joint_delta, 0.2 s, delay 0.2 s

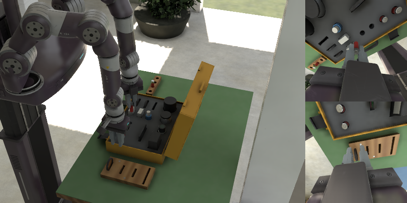R joints -15 37 48 93 3 2 -74, 352 -110 105, 0 0 -100, 100 -7 0, 21. L joints -20 28 53 93 -6 6 -24, 341 91 132, 0 1 -100, -77 -64 -1, 14. Torso joints 977. Base. Camera 773 -1083 1177, -21 74 -64, 96 27 0

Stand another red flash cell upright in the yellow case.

R603433668405406494481500 L395579477424546517582495 B500500500
